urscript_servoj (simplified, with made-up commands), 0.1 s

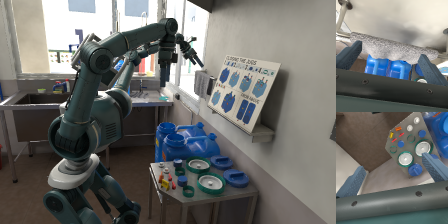R joints 162 2 -127 62 -16 108 -134, 352 -23 1316, 0 0 -100, 0 100 0, 110. L joints -4 140 10 63 -53 70 12, 481 548 1337, 64 28 -72, 40 -92 0, 110. Torso joints 345. Base. Camera 471 -901 1482, -11 94 -32, 99 13 6
right: servoj([2.8350, 0.0285, -2.2192, 1.0740, -0.2734, 1.8880, -2.3325])
right: rq_move(0)
left: servoj([-0.0657, 2.4480, 0.1666, 1.1001, -0.9276, 1.2160, 0.2097])
left: rq_move(0)
set_torso([0.345])
set_base([0.000, 0.000, 0.0000])

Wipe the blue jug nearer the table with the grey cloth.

right: servoj([2.8335, 0.0273, -2.2195, 1.0718, -0.2737, 1.8886, -2.3330])
left: servoj([-0.1634, 2.4614, 0.1962, 1.0110, -0.8893, 1.2533, 0.1783])
set_base([0.000, 0.000, -0.0001])
